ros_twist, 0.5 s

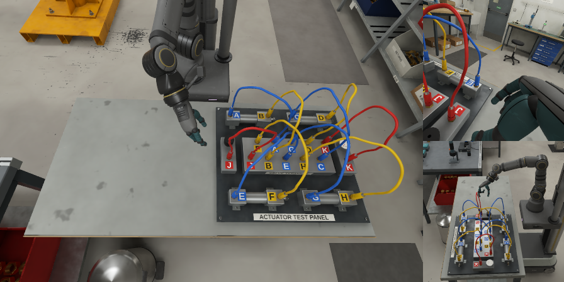R 485 79 989, -2 50 -87, 100 5 0, 32, tips 13 9 104, 13 70 105, 6 36 62. Base. Camera 753 80 1482, -45 4 -89, -2 100 5

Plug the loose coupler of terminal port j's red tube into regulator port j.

twist: {linear: {x: -0.056, y: -0.082, z: 0.012}, angular: {x: 0.00, y: -0.01, z: 0.01}}
gripper: {position: 0.033}
thumb: {thumb_x: 0.000, thumb_y: 0.000, thumb_z: 0.000}
index: {index_x: 0.000, index_y: 0.000, index_z: 0.000}
middle: {middle_x: 0.000, middle_y: 0.000, middle_z: 0.000}
cmd_vel: {linear: {x: 0.000, y: 0.000}, angular: {z: 0.000}}
